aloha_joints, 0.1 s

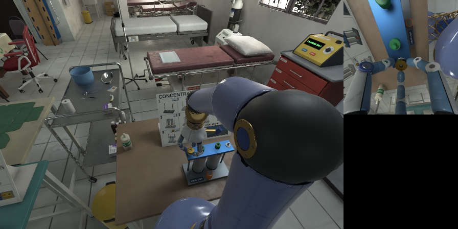R joints 55 1 50 128 -1 52 -141, 374 -33 204, 0 0 -100, -73 69 0, 31, tips 0 -24 146, 20 12 146, -20 12 146. Torso joints 582. Base. Camera 21 132 761, 71 -16 -69, -23 -97 0
[0.968, 0.019, 0.870, 2.230, -0.019, 0.902, -2.469, 0.22, 0.000, -0.024, 0.146, 0.020, 0.012, 0.146, -0.020, 0.012, 0.146, 0.582, 0.000, 0.000, 0.000]

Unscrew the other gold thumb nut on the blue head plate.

[0.950, -0.009, 0.839, 2.209, 0.011, 0.941, -1.968, 0.23, 0.000, -0.024, 0.146, 0.022, 0.013, 0.146, -0.021, 0.012, 0.146, 0.582, 0.000, 0.000, 0.000]
